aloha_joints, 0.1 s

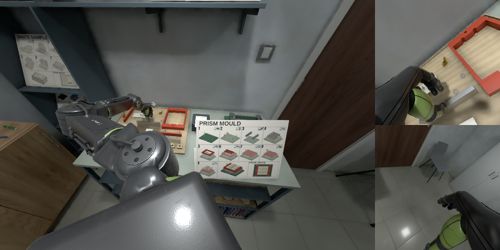R joints 128 92 -83 125 -85 96 -147, 325 -378 1212, 1 0 -100, 100 1 1, 96, tips 15 -12 123, 21 106 124, 4 106 125, -13 107 122, -28 104 102. L joints 100 127 -117 74 78 -34 16, 80 796 881, -2 1 -100, -50 -87 0, 23, tips 15 -28 125, 24 -66 125, 6 -65 125, -10 -40 66, -21 -39 60. Torso joints 459. Base. Head 66 43. Camera 46 77 1434, 30 67 -68, 91 -41 1
[1.737, 2.216, -2.049, 1.298, 1.357, -0.586, 0.287, 0.24, 0.015, -0.028, 0.125, 0.024, -0.066, 0.125, 0.006, -0.065, 0.125, -0.010, -0.040, 0.066, -0.021, -0.039, 0.060, 2.241, 1.610, -1.455, 2.182, -1.488, 1.680, -2.570, 1.00, 0.015, -0.012, 0.123, 0.021, 0.106, 0.124, 0.004, 0.106, 0.125, -0.013, 0.107, 0.122, -0.028, 0.104, 0.102, 0.459, 0.000, 0.000, 0.000, 1.150, 0.752]

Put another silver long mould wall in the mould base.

[1.735, 2.209, -2.050, 1.300, 1.347, -0.589, 0.301, 0.24, 0.015, -0.028, 0.125, 0.024, -0.066, 0.125, 0.006, -0.065, 0.125, -0.010, -0.040, 0.066, -0.021, -0.039, 0.060, 2.234, 1.603, -1.462, 2.174, -1.494, 1.673, -2.572, 1.00, 0.015, -0.012, 0.123, 0.021, 0.106, 0.124, 0.004, 0.106, 0.125, -0.013, 0.107, 0.122, -0.028, 0.104, 0.102, 0.459, -0.015, 0.001, 0.002, 1.150, 0.752]
